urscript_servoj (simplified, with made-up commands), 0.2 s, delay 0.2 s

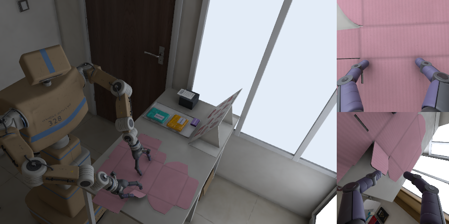R joints 89 22 -96 62 -36 6 82, 631 -104 85, 48 54 -69, 43 54 72, 44, tips 0 -31 146, 0 30 147. L joints 102 -6 -128 62 -53 1 -101, 564 96 18, 42 4 -91, 9 -100 0, 97, tips 0 55 146, 0 -59 147. Torso joints 416. Base. Camera 1019 -741 1297, -29 69 -66, 88 47 10
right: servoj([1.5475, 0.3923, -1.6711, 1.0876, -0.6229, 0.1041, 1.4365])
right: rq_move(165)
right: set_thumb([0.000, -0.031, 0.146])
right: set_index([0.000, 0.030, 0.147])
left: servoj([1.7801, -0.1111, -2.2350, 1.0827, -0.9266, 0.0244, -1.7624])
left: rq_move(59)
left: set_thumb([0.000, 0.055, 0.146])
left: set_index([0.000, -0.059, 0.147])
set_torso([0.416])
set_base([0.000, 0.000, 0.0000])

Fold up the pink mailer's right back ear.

right: servoj([1.4991, 0.4527, -1.6676, 1.0541, -0.5839, 0.1740, 1.3717])
right: rq_move(171)
right: set_thumb([0.000, -0.028, 0.146])
left: servoj([1.7521, -0.1280, -2.2493, 1.0480, -0.9133, 0.0350, -1.7776])
left: rq_move(89)
left: set_thumb([0.000, 0.045, 0.146])
left: set_index([0.000, -0.041, 0.148])
set_torso([0.415])
set_base([0.000, 0.000, 0.0001])
